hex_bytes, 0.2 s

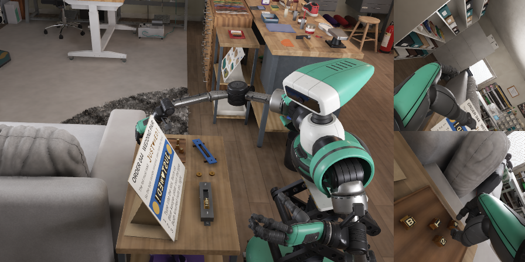R -191 994 1429, -6 98 20, -95 0 -31, 10, tips 15 29 124, 15 65 126, 6 43 74, -9 40 66, -21 39 60. L 220 652 676, -71 -11 69, 70 -1 72, 96, tips 15 12 123, 21 -106 124, 4 -106 125, -13 -107 122, -28 -104 102. Base. Camera 1029, 3 54 84, 100 -6 0

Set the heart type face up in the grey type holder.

812805835800800800ECD8008258008017C2801800800800800800800800800800800800800800800800000800800800800800800800800800800800800800800800800800800
